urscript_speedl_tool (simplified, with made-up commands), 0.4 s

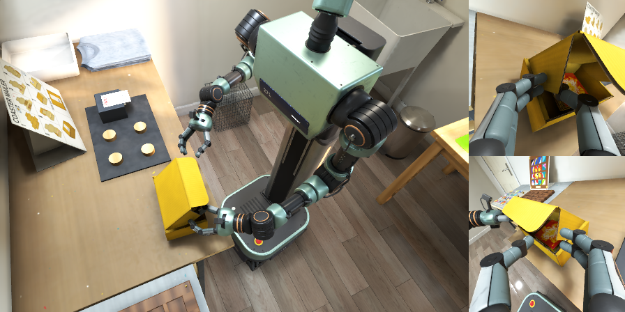R -93 867 622, -27 38 -89, -89 25 38, 41, tips 0 -29 145, 12 28 146, -12 29 146. L -66 927 388, -92 34 19, 8 -33 94, 2, tips 0 9 144, 12 -8 145, -12 -12 147. Base. Camera 1028, 6 82 58, 100 -7 0

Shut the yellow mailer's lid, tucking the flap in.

right: speedl(in_tool([0.110, -0.026, -0.002, 0.41, -0.26, -0.41]), a=5)
right: rq_move(147)
right: set_thumb([0.000, -0.012, 0.000])
right: set_index([0.000, 0.010, 0.000])
right: set_middle([0.000, 0.012, 0.000])
left: speedl(in_tool([0.000, 0.000, 0.001, 0.00, 0.00, 0.00]), a=5)
left: rq_move(255)
left: set_thumb([0.000, 0.000, 0.000])
left: set_index([0.000, 0.000, 0.000])
left: set_middle([0.000, 0.000, 0.000])
set_base([0.000, 0.000, 0.000])
